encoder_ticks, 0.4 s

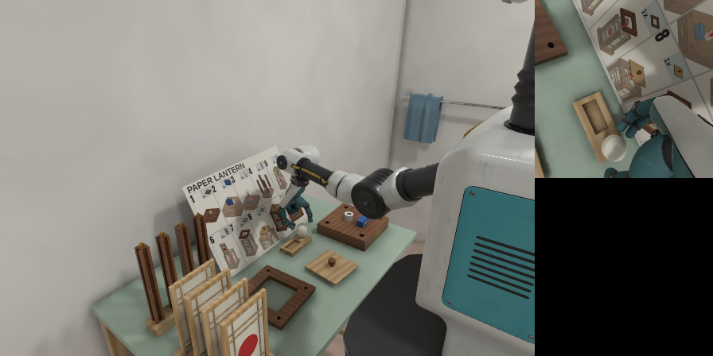R joints 48 14 46 17 -85 -40, 564 -359 80, -37 -21 -91, 78 45 -43, 47, tips 15 16 124, 23 78 125, 6 78 125, -10 41 66, -21 39 60. Torso joints 420. Base. Camera -28 454 714, 60 -67 -43, -76 -65 -4
2596,2204,2566,2238,1081,1597,47,15,16,124,23,78,125,6,78,125,-10,41,66,-21,39,60,420,0,0,2048

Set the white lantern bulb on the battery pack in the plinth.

2604,2200,2509,2235,1131,1583,38,15,21,124,23,73,125,6,73,125,-10,41,66,-21,39,59,420,0,0,2048
